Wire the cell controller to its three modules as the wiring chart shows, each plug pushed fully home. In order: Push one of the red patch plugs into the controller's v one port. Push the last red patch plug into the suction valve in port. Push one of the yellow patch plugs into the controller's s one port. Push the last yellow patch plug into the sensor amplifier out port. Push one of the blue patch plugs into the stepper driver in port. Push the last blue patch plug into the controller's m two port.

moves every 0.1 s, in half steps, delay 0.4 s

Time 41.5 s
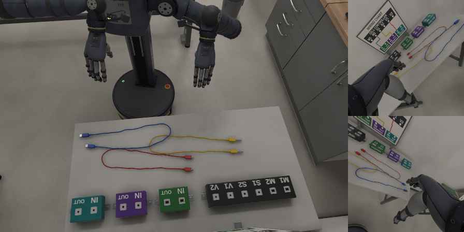C565 R436673382500600500487500401096t515488623i521606624m504606625r487607622l472604602e358628411 L527686385500600500513500599096t515512623i521394624m504394625r487393622l472396602e571690453

hold
Lm500502500
Li498500500m500519499r500511501l500502501
Li496500500m500544485r500542494l502524507
Li495500500m501554462r502563467l506554496
Lm502539457r503549448l507560468
Li498500500m502516471r502521458l505536455
Ll501510466
Lm500501494l500499485
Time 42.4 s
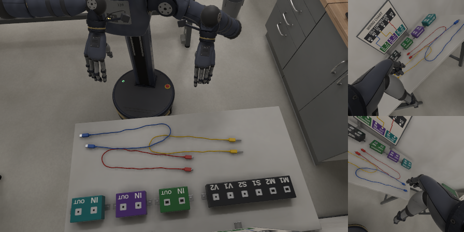C565 R436673382500600500487500401096t515488623i521606624m504606625r487607622l472604602e358628411 L527686385500600500513500599079t515512623i517394624m505441608r488440612l474426609e571690453

Lm500500495r500500498
Rm500498500 Lr500500498l500499497
Ri498500500m500481499r500489501l500498501 Lr500500498
Ri496500500m500456485r500458494l502476507 Lr500500498
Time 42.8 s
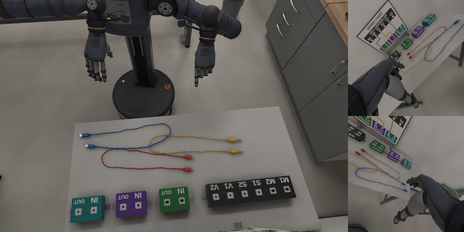C565 R436673382500600500487500401096t515488623i521606624m504606625r487607622l472604602e358628411 L527686385500600500513500599071t515512623i515395624m506457578r490461570l478462562e571690453

Ri495500500m502446462r502437467l506446496 Ll501500500
Rm502461457r503451448l507440468 Lr500499499
Ri498500500m502484471r502479458l505464455 Lr500499499
Rl501490466
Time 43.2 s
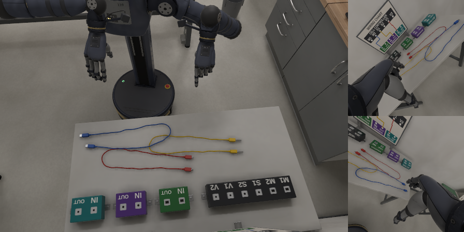C565 R436673382500600500487500401091t515488623i519605624m504582622r487588622l472596606e358628411 L527686385500600500513500599072t515512623i515394624m506456574r490461568l478461560e571690453

Rm500499494l500501485
Rm500500495r500500498
Rr500500498l500501497 B500500503
Rr500500498 B500500511
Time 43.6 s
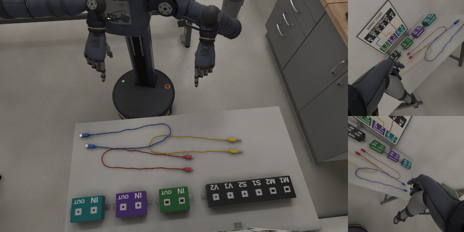C565 R436673382500600500487500401071t515488623i515605624m506544579r490539571l479538566e358628411 L527686385500600500513500599072t515512623i515394624m506456574r490460567l479461560e571690453

Rr500500498 B500500522
L502500501 B500500534
R504500501r500501499l501500500 L503500502 B500500544
Rr500501499 L503500502 B500500552
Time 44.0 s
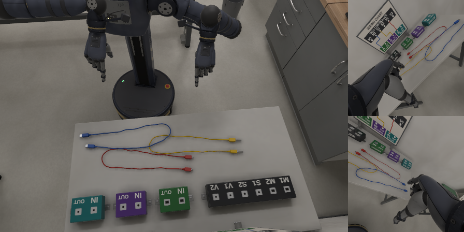C565 R437673381500600500488500401072t515488623i515606624m506544574r490539568l478539560e359628410 L528686386500600500512500599072t515512623i515394624m506456574r490460566l479461560e571690455

B500500560
B500500567
L500500503 B500500572
B500500575
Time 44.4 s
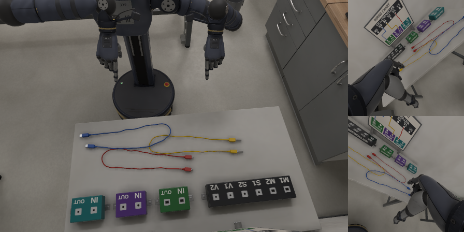C565 R451673382500600500501500400072t515488623i515606624m506544574r490540567l479539559e370629400 L541686398500600500499500600072t515512623i515394624m506456574r490460566l479461560e575690472

B500500577
B500500578
B500500577
B500500574
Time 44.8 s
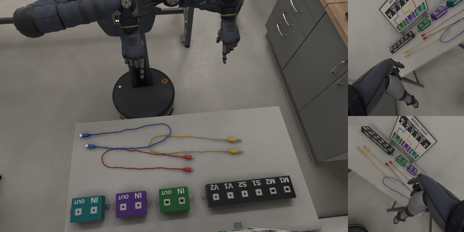C565 R475673387500600500522500402072t515488623i515606624m506544574r490540567l479539559e391629388 L559686422500600500478500598072t515512623i515394624m506456574r490460566l479461560e576691501

B500500570
B500500564
B500500556
B500500548
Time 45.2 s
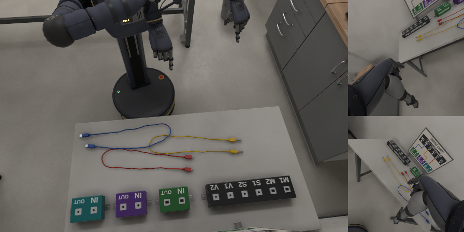C565 R498673398500600500544500410072t515488623i515606624m506544574r490540567l479539559e417628379 L572686451500600500456500590072t515512623i515394624m506456574r490460566l479461560e570691532

L500498497 B500500539
B500500529
B500500517
R497500498 L498500496
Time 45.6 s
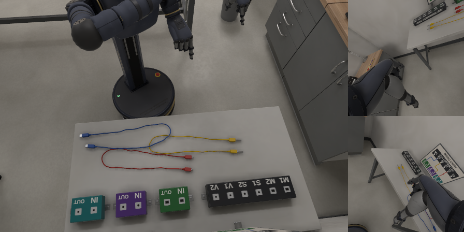C565 R514673410500600500559500419072t515488623i515606624m506544574r490540567l479539559e437628377 L577686475500600500441500581072t515512623i515394624m506456574r490460566l479461560e561691555

B506500498
B517500490
B529500483
B539499477
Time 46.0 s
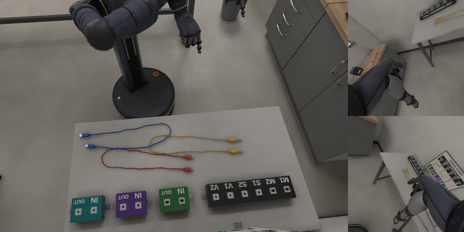C565 R518673414500600500564500423072t515488623i515606624m506544574r490540567l479539559e444628377 L577686483500600500436500577072t515512623i515394624m506456574r490460566l479461560e557690562

B548499472
L500500493 B556498469
R498500496 B561498466
B563498465
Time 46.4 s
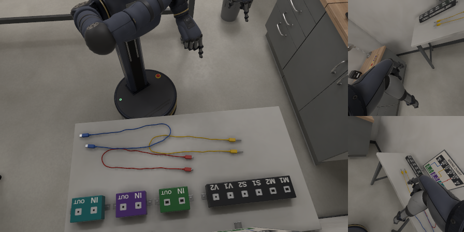C565 R522673399500600500560500420072t515488623i515606624m506544574r490540567l479539559e446628368 L585686464500600500440500580072t515512623i515394624m506456574r490460566l479461560e567690547

B564498465
B563498465
B559498467
B553498470
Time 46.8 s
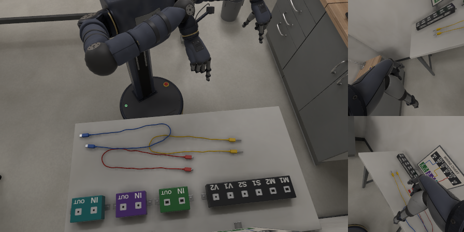C565 R528673373500600500552500415072t515488623i515606624m506544574r490540567l479539559e448629347 L596686432500600500448500585072t515512623i515394624m506456574r490460566l479461560e588690513

B545499475
B535499482
L498498509 B524499487
R498496509 B512500494
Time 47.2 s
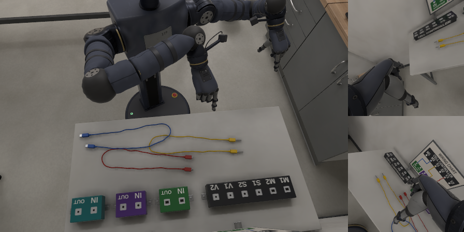C565 R531674343500600500543500410072t515488623i515606624m506544574r490540567l479539559e449629326 L605686395500600500457500590072t515512623i515394624m506456574r490460566l479461560e605690477

hold
hold
R499498504
hold
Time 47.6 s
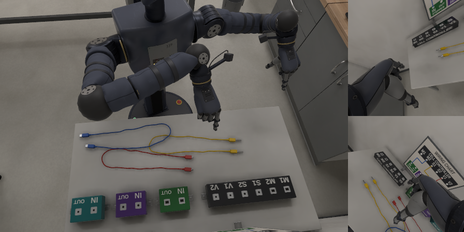C565 R532674330500600501539501408072t515488623i515606624m506544574r490540567l479539559e449629317 L608686379500600500461499592072t515512623i515394624m506456574r490460566l479461560e611690462

hold
hold
hold
R497502500t500501500i500499500
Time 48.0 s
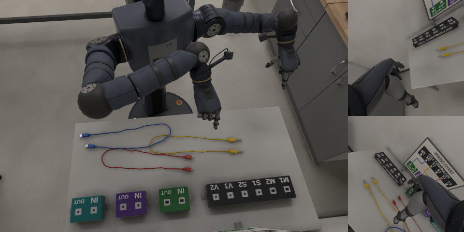C565 R532673332500600500539500408072t515488623i515606624m506544574r490540567l479539559e449628317 L608686381500600500461500592072t515512623i515394624m506456574r490460566l479461560e611690462

R489516489502504494500t500509502i500491502
R481532475501508488500t500513501i500488501
R470548464503510482500t500514501i500485501
R462558458503514480500t500511500i500488500
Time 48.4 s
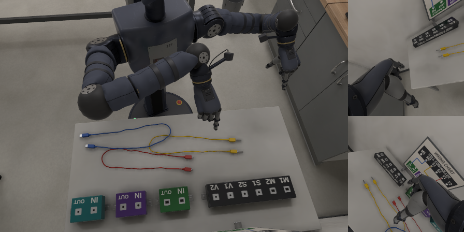C565 R531673331500600500539500408071t515488623i515605624m506544574r490540567l479539559e449629317 L608686381500600500461500592072t515512623i515394624m506456574r490460566l479461560e611690462

R459562456503516477500t500511500i500488500
R461562455503514477500t500512500i500488500
R461564455504514478500t500511500i500488500e427556490
R460564457504514478500t500510500i500488500e427552497
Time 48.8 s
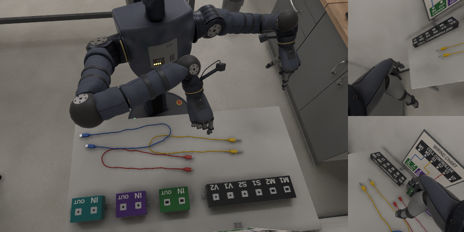C565 R526683324512599502532498405047t515504625i515588625m506544574r490540567l479539559e439637312 L608686380500600500461500592072t515512623i515394624m506456574r490460566l479461560e611690462

R460564457504514478500t500509500i500495500
R463564456503514477500t500509500i500495500
R464566458503516477500t501507498i501489498m500500499r500500499l500500499
R468568460504516478500t500502500i500497500m500500501l500499500
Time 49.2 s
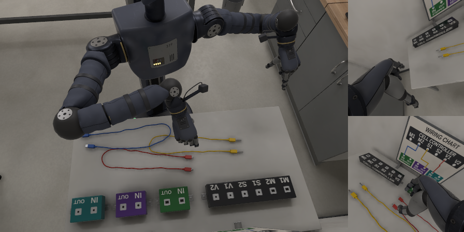C565 R518697314529596502520496402025t515518625i515573626m506544574r490540567l479539559e423649310 L608686380500600500461500592072t515512623i515394624m506456574r490460566l479461560e611690462

R471572462504514478500t500508498i500493498m500500499l500500499
R474576468501514478500t501519495i502485495m500500497r500500497l500500498e458556518
R482580474501516478500t499499501i499503501m500500501r500501500l500500501e471554515
R490580480504514478500t499492502m500500502r500500501e481558515
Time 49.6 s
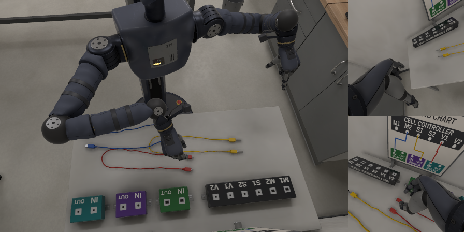C565 R511712305545589501509497400012t516526624i516564625m506543574r490540566l479539559e408663311 L608686380500600500461500592072t515512623i515394624m506456574r490460566l479461560e611690462

R499572489505512481500e490554513
R502558497501510486500e501544508
R504540501
R503526500500502497500
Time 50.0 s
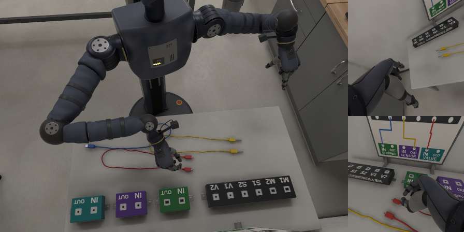C565 R508729299559581498498499400008t515531624i516564625m506543574r490540565l479539559e401676315 L608686380500600500461500592072t515512623i515394624m506456574r490460566l479461560e611690462

R503512500
hold
hold
hold
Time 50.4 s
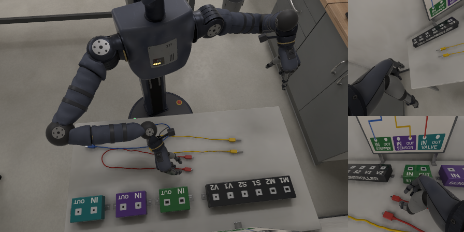C565 R508738298564576495493500400014t515526624i515567626m506544575r490540566l478539560e402683316 L608686380500600500461500592072t515512623i515394624m506456574r490460566l479461560e611690462

R506504499
R514512498
R522522497
R525528497502500501500
R518522499
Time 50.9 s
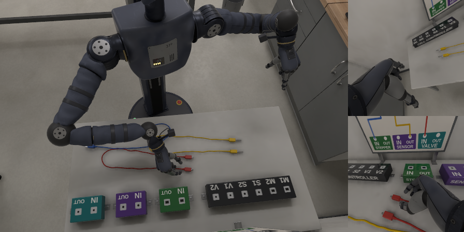C565 R510739298564576495493500400014t515526624i515567626m506544575r490540566l478539560e402684316 L608686380500600500461500592072t515512623i515394624m506456574r490460566l479461560e611690462

R508512499t500504500i500495500
R503506500t500505500i500494500
R503504500t500505500i500493500
Rt500504500i501493500
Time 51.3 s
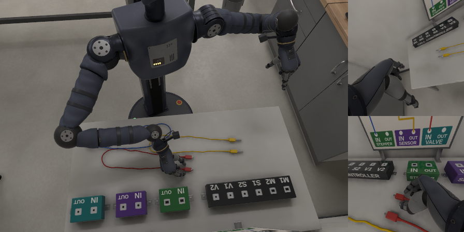C565 R514744298564577496493501400014t515526624i515567626m506544575r490540566l478539560e408687315 L608686380500600500461500592072t515512623i515394624m506456574r490460566l479461560e611690462

Rt500504500i501493500
Rt500503499i501495498
Rt500508497i501491496m500500498r500501498l500500498
Rt501514495i502487494m500500497r500500497l501500497
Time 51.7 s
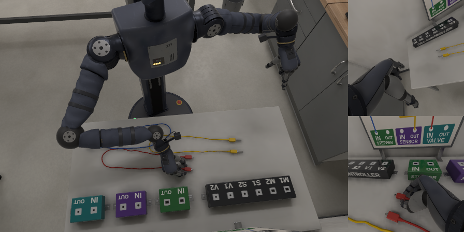C565 R514745297564577496493500400006t515531625i515560626m506544575r490540566l478539560e408688315 L608686380500600500461500592072t515512623i515394624m506456574r490460566l479461560e611690462

Rm500500497r500500497
R500498500499500502500t500507499i501495499m500500497r500500497l501501497
R500484500496496505500t500505499m500500497r500500497
R503466500493492510500t500506498i501494498m500500497r500500497l500500498e506470489
